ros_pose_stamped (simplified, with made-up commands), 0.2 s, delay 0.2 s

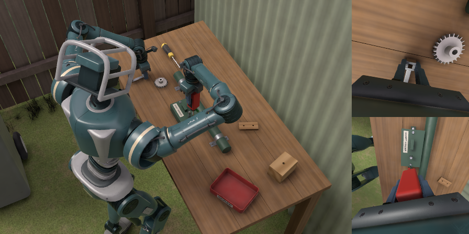R 414 -110 227, 0 0 -100, 100 -7 0, 42. L 496 297 17, 7 -2 -100, -37 -93 0, 24. Base. Camera -491 -907 1678, 43 43 -80, 68 -73 -3
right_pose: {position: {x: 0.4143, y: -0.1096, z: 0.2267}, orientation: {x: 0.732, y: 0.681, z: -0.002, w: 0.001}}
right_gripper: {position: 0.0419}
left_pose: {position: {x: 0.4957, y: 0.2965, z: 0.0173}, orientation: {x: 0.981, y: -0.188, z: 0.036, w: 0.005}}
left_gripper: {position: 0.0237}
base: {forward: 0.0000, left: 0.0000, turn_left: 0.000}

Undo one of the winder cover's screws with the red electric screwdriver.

right_pose: {position: {x: 0.4146, y: -0.1092, z: 0.2217}, orientation: {x: 0.732, y: 0.681, z: -0.002, w: 0.001}}
right_gripper: {position: 0.0318}
left_pose: {position: {x: 0.4954, y: 0.2965, z: 0.0179}, orientation: {x: 0.981, y: -0.188, z: 0.035, w: 0.005}}
left_gripper: {position: 0.0000}
base: {forward: -0.0001, left: 0.0001, turn_left: 0.000}
